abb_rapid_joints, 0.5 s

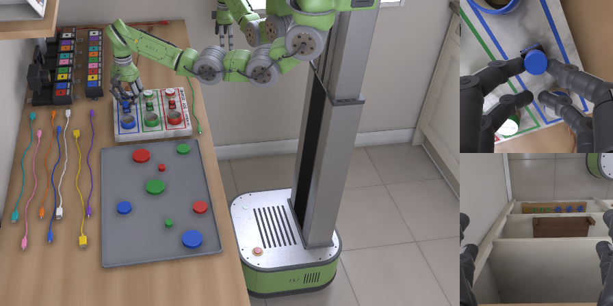R joints 73 -30 76 64 125 141 -37, 187 -543 -4, 0 0 -100, 0 100 0, 126, tips 18 -74 147, 18 74 147, -18 74 147, -18 -74 147. L joints -26 42 26 39 51 -137 -129, 605 -58 65, -1 1 -100, 89 -46 -1, 17, tips 18 16 146, 18 -17 147, -18 -10 144, -18 10 144. Torso joints 712. Base. Camera 551 1483 1157, -15 -74 -66, -98 17 3
T_ROB_R: MoveAbsJ [72.9,-30.4,76.0,63.8,125.5,140.8,-37.4], vmax, fine, tool0;
T_ROB_R: g_MoveTo 126.1;
T_ROB_R: Set_thumb [18.4,-73.8,146.7];
T_ROB_R: Set_index [18.4,73.7,146.7];
T_ROB_R: Set_middle [-18.4,73.7,146.7];
T_ROB_R: Set_ring [-18.4,-73.7,146.7];
T_ROB_L: MoveAbsJ [-26.0,41.9,25.9,39.1,51.5,-136.9,-129.4], vmax, fine, tool0;
T_ROB_L: g_MoveTo 16.9;
T_ROB_L: Set_thumb [18.4,15.5,146.5];
T_ROB_L: Set_index [18.4,-17.3,146.8];
T_ROB_L: Set_middle [-18.4,-10.3,144.3];
T_ROB_L: Set_ring [-18.4,9.9,144.2];
Set_torso [712.0];
Set_base [0.0,0.0,0.0];

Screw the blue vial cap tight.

T_ROB_R: MoveAbsJ [72.9,-30.4,76.0,63.8,125.5,140.8,-37.5], vmax, fine, tool0;
T_ROB_L: MoveAbsJ [-26.0,41.9,26.0,39.2,51.6,-137.0,-129.4], vmax, fine, tool0;
T_ROB_L: g_MoveTo 27.8;
T_ROB_L: Set_thumb [18.4,22.3,146.4];
T_ROB_L: Set_index [18.4,-24.8,146.9];
T_ROB_L: Set_middle [-18.4,-19.3,145.8];
T_ROB_L: Set_ring [-18.4,18.9,145.7];
Set_base [0.0,0.1,0.0];
